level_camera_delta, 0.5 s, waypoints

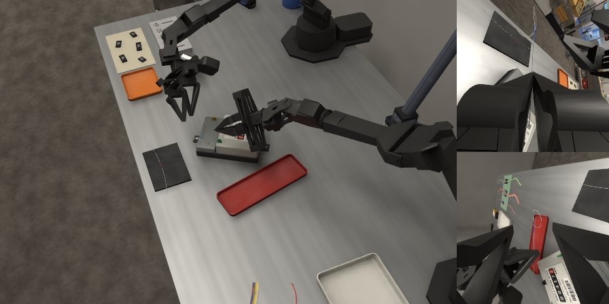R -141 819 822, 21 53 -82, -48 78 39, 47. L -67 867 814, -84 50 21, -28 -73 63, 0. Camera 992, -4 76 65, 100 5 0

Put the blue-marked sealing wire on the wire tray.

R520477546500499499518 L562536458489510469500
